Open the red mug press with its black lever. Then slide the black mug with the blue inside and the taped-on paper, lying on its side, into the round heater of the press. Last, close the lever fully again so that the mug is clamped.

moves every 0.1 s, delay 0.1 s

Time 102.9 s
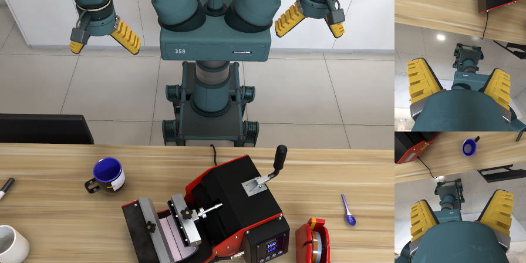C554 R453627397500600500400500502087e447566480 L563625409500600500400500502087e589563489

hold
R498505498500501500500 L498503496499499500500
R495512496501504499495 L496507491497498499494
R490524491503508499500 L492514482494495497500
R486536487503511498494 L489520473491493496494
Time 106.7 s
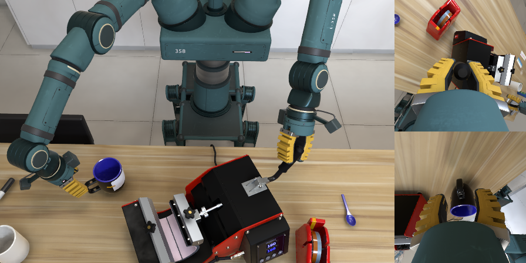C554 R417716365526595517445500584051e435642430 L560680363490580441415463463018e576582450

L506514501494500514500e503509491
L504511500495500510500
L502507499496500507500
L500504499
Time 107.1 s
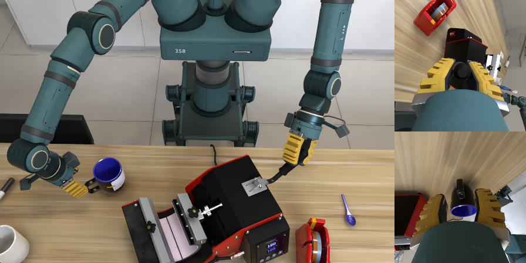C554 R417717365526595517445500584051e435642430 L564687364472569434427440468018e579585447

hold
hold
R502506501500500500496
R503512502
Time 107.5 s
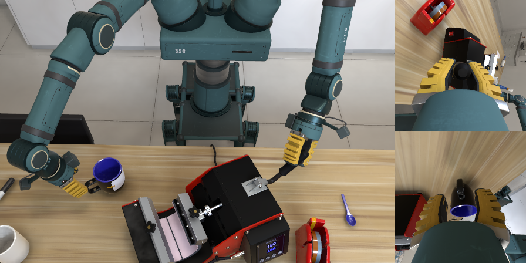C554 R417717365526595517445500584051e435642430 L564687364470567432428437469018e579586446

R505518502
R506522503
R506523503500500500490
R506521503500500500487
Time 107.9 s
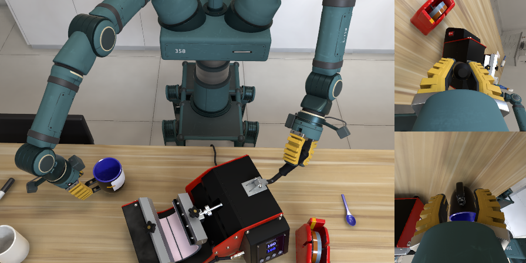C554 R419724366526595517445500584049e435644430 L564687364470567432428437469018e579586446

R505519503
R504514502
R502508501
hold
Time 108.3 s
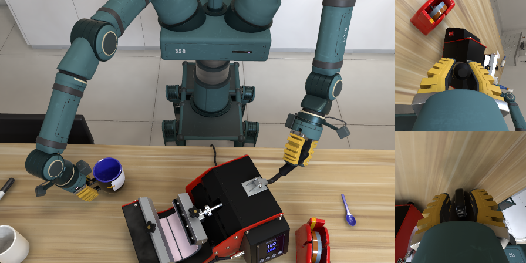C554 R421731367526595517445500584037e436647430 L564687364470567432428437469018e579586446

hold
R500500499500500500463
hold
hold
hold
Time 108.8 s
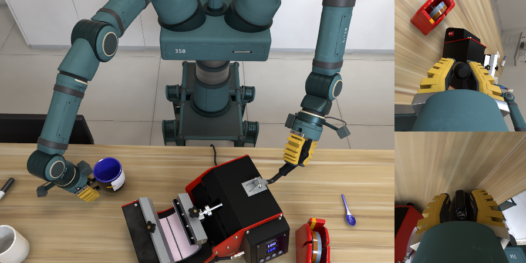C554 R422732367526595517445500584037e436647429 L564687364470567432428437469018e579586446

hold
hold
hold
hold
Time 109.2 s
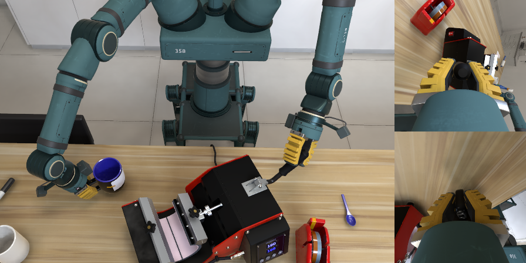C554 R422732367526595517445500584013e436647430 L564687364470567432428437469018e579586446

hold
hold
R503493502499499502500
R506484504497497504500
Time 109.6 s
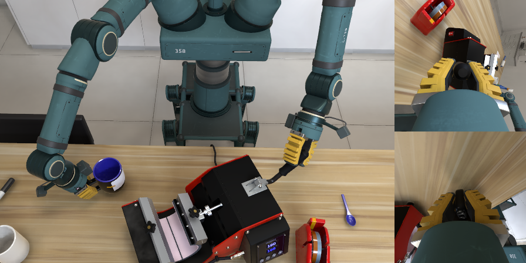C554 R422731367526595517445500584013e436647430 L564687364470567432428437469018e579586446

R509476505496494506500
R511474507495491507500
R514476509494489508500
R516479511493488509500
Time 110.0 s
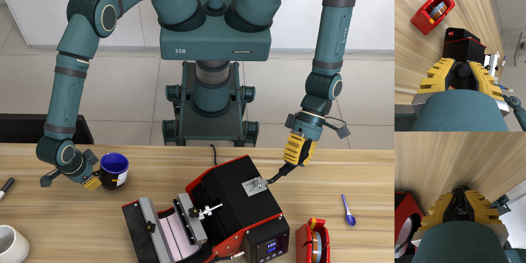C554 R425723370517598513438500579012e438629430 L564687364470567432428437469018e579586446

R515486509491490510500
R511491507489491511500
R508492504489491510500
R507489502490489508500
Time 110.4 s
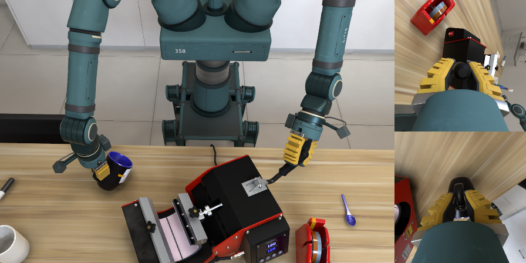C554 R431717374501600500427500568012e445611434 L564687364470567432428437469018e579586446

R508485502492486506500
R510484502493484505500
R515485501493483505500
R518487502492483504500
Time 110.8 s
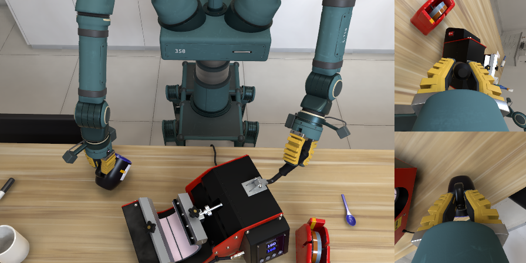C554 R435711375491598484413501549012e450601438 L564687364470567432428437469018e579586446

R522488502492484503500
R523489502492484503500
R525491502492484503500
R526492501491484502500
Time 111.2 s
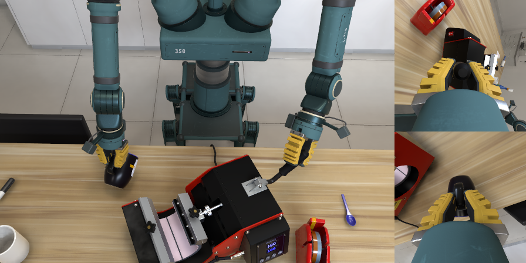C554 R443707376492595471404501530012e454594442 L564687364470567432428437469018e579586446

R527494501491483501500
R526495500491483501500
R527496499492483500500
R526497498493484499500
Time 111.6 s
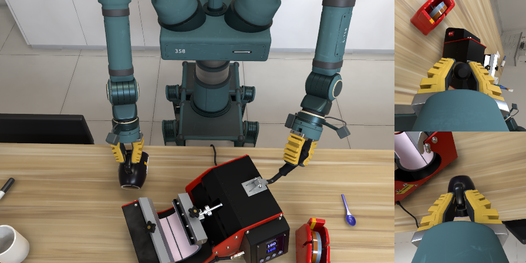C554 R455704377498590457400500505012e458589444 L564687364470567432428437469018e579586446

R523498497493483499500
R521499496493483499500
R517500494495483499500
R513501493497484499500
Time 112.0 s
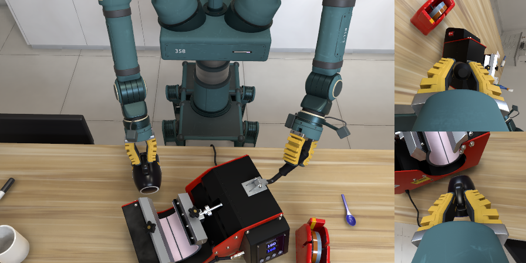C554 R466703375513584448403500476012e455590444 L564687364470567432428437469018e579586446

R507501494498488499500
R503501496499493499500
R501500497499496499500
hold
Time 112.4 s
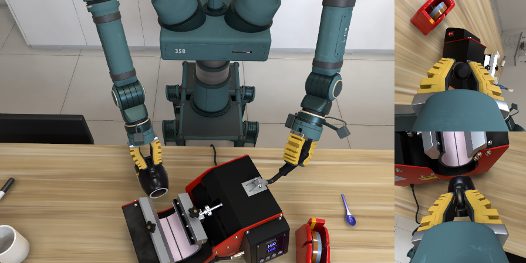C554 R469704373522583449408501462012e446594444 L564687364470567432428437469018e579586446

R500500500500500500500
hold
hold
R503499492498500499500
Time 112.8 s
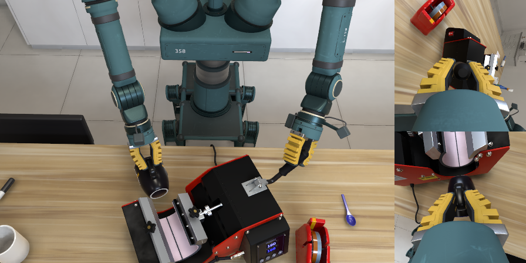C554 R469704373522583449408500461012e445594444 L564687364470567432428437469018e579586446

R506499484496500499500
R509499477496500499500
R509499475497500500500
R510499474498500500500
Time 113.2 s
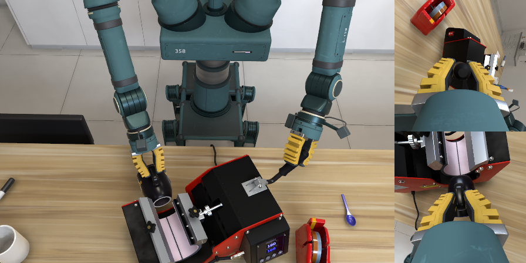C554 R472704365523580445408500461012e446597442 L564687364470567432428437469018e579586446

R510498476
R509499478
R507499482
R506499484
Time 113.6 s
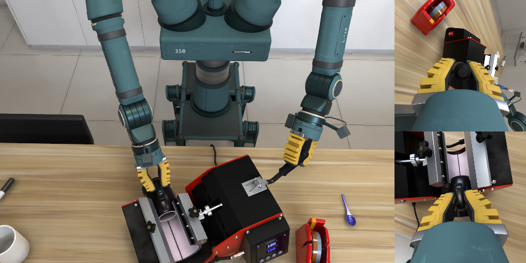C554 R476704355523580445408499461012e447602438 L564687364470567432428437469018e579586446

R507499485
R507499484
R507499484
R507499481
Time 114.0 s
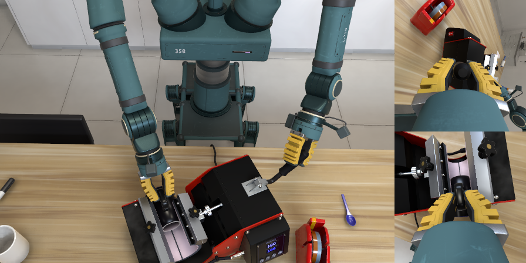C554 R479704349523580444408499461012e448607435 L564687364470567432428437469018e579586446

R509500478
R510500478
R509500482499500501500
R509500484
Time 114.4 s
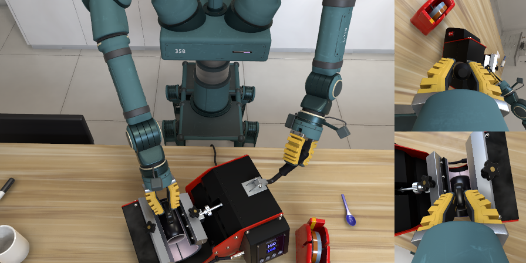C554 R482704341523580445408499461012e450614431 L564687364470567432428437469018e579586446

R507500486499500501500
R504500492499500501500
hold
hold
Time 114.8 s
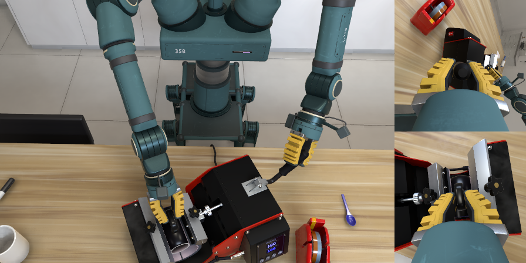C554 R485705335522580444408498461012e453618429 L564687364470567432428437469018e579585446

hold
R500500500500500500514
R500500500500500500512
hold
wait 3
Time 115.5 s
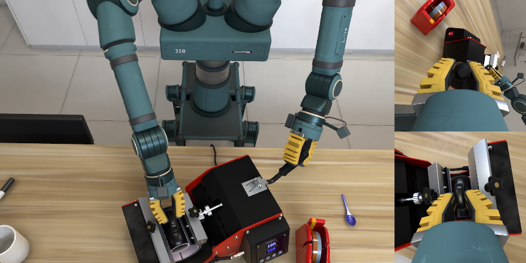C554 R485704335522580443408497461022e453617429 L564687364470567432428437469018e579586446

R500500500
R500493500
R499483502500500500505
R498472504e492482510
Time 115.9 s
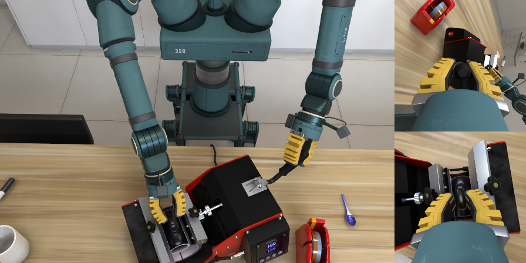C554 R485703335522580443408497461020e453617429 L564687364470567432428437469018e579586446

R497465507500500500525
R492463516
R490463524500500500531
R487467530
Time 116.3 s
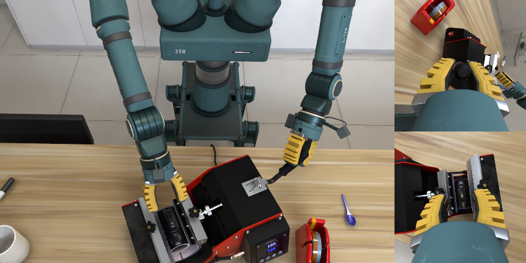C554 R483689340522579443408497461046e449606435 L564687364470567432428437469018e579586447

R487471530501500500524
R489478524
R493486516
R497494508
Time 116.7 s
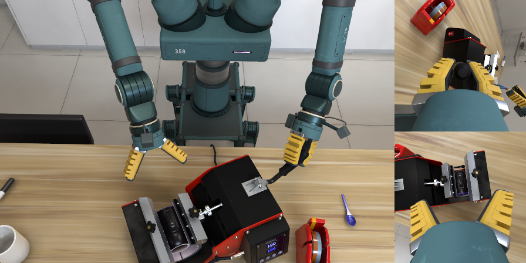C554 R479677351521579443408497461087e445592447 L564687364470567432428437469018e579586446

hold
R499501499
hold
hold
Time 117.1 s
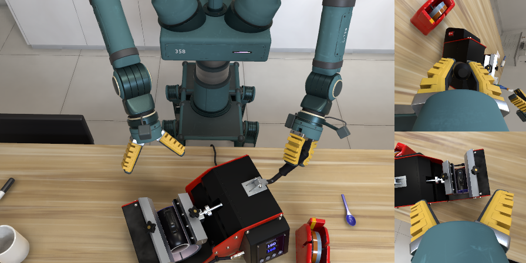C554 R477674354521580443408497461087e444590449 L564687364470567432428437469018e579586447

L499501498501500498500
L498499497502500495500
L496495495504501491500
L493491494505501488500
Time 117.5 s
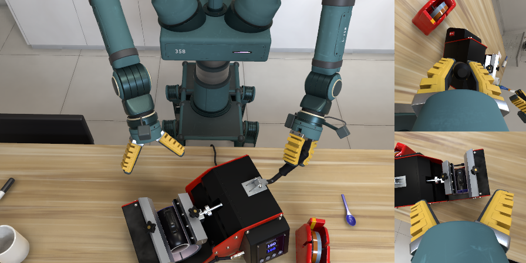C554 R477674354521580443408497461087e443590449 L564687364471568433428439468018e579585447

L491489493505501486500
L490488493506501484500
L488488492506500483500
L488488491506500483500
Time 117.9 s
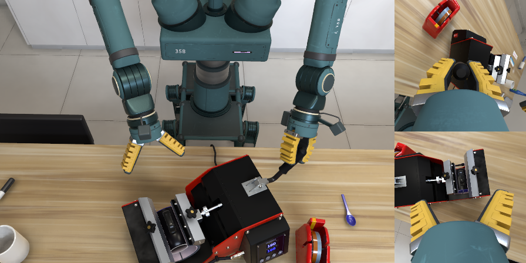C554 R477674354521580443408497461087e444590449 L562683363486579440417458464019e577582449

L487489491507500483500
L486490491507500483500
R500501499 L486492490507500483500
L485492490506501483500
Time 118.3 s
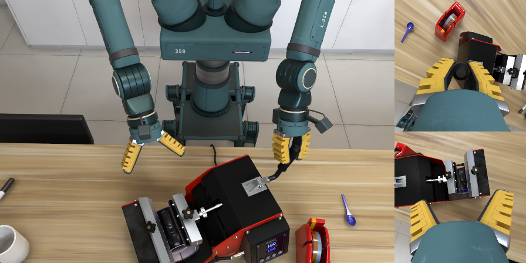C554 R477674354521580443408497461087e444590449 L557677362506586449410483461019e574582449

L485494491506501485500
L486495491505501487500
L489498492504500490500
L492500494502500493500
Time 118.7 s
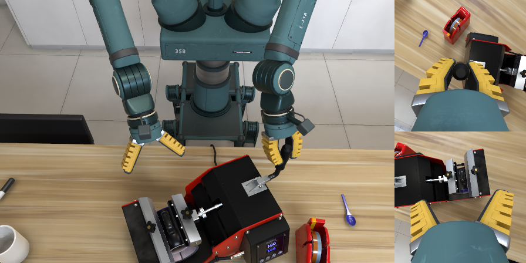C554 R477674354521580443408497461087e444590449 L552674359524587457408506461019e566584446

L496502495501500496500
hold
L499504497
hold
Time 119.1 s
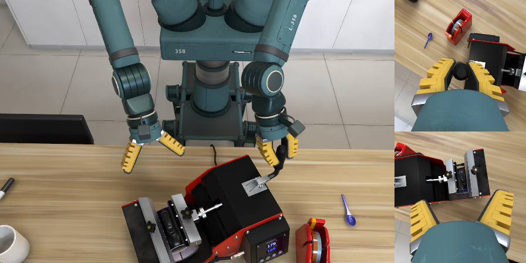C554 R477674354521580443408497461087e444590449 L550673359530586459409513461019e563586445

L499504497500500500534
hold
hold
hold
hold
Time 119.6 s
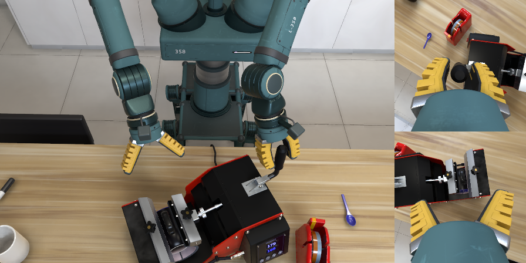C554 R477675354521580444408497461087e444590449 L550674358530586459409513461050e563586444

hold
L500498501499500500504
L498494502
L495487506500500500512
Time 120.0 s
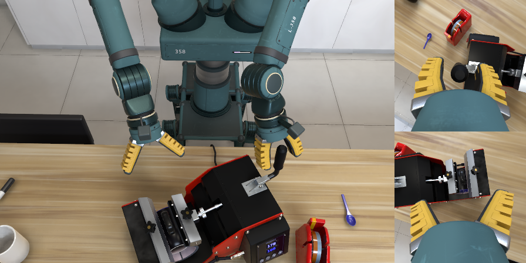C554 R477675354521580444408497461087e444590449 L550673358530586458409513461056e562586444

L492477512
L489469516500500500512
L487465517e505482519
L489467516501500500506e506485517
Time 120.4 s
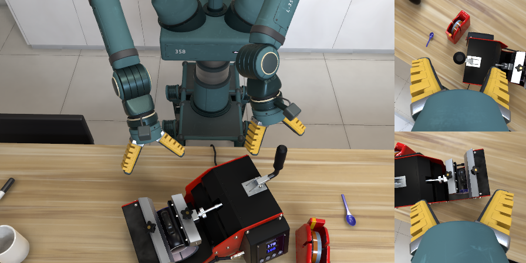C554 R477675354521580444408497461087e444590449 L547664362530586458409513461081e563580450

L492474512e503489513
L494482508e501493509
L497492504e500497504
L499498501e500499501
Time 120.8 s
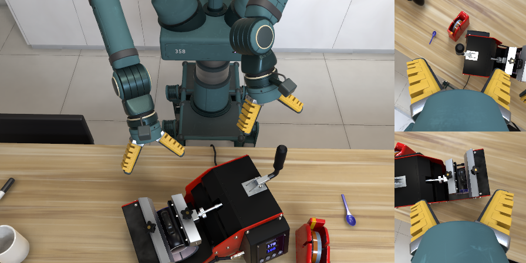C554 R477674354521580444408497461087e444590449 L543653368530586458409513462087e565575456

Le500500499
L500500500
hold
hold
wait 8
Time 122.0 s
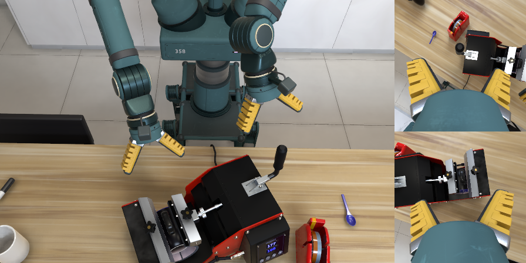C554 R477674354521580444408497461087e444590448 L543652368530586458409513461087e565575456

hold
hold
hold
hold
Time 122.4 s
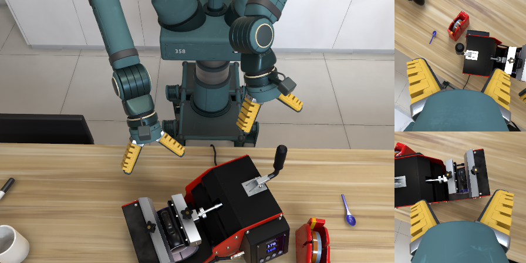C554 R477674354521580444408497461087e444590448 L543652368530586458409513462087e565575456

done
